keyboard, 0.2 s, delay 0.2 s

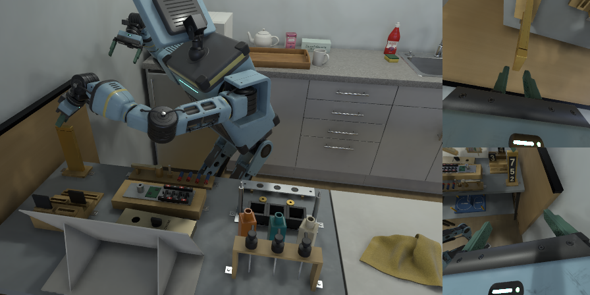R -465 472 1507, -27 64 -71, -96 -24 15, 110. L -593 576 1059, -63 76 11, -17 0 -99, 30. Base. Camera 816, 0 55 84, 100 -1 0

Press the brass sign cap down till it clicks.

L> f1 x30
